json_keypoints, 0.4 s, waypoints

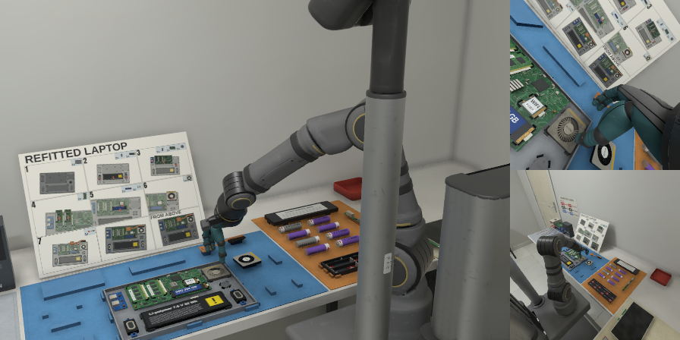R 413 234 48, -1 1 -100, 100 5 -1, 56, tips 13 6 105, 18 75 105, 3 74 105. Base. Camera -607 621 637, 85 -41 -34, -44 -90 -2
{"arm": {"points": [414.5, 232.4, 167.8, 375.0, 231.9, 48.3, 451.2, 235.4, 47.4], "thumb": [13.1, 5.6, 104.6], "index": [17.8, 74.8, 105.4], "middle": [3.5, 74.3, 105.1]}, "base": [0.0, 0.0, 0.000]}

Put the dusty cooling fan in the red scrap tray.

{"arm": {"points": [391.8, 245.7, 155.9, 354.4, 246.4, 35.6, 430.5, 245.7, 36.1], "thumb": [13.0, 5.3, 104.5], "index": [17.8, 74.3, 105.4], "middle": [3.5, 73.6, 105.1]}, "base": [-0.1, -0.1, 0.000]}
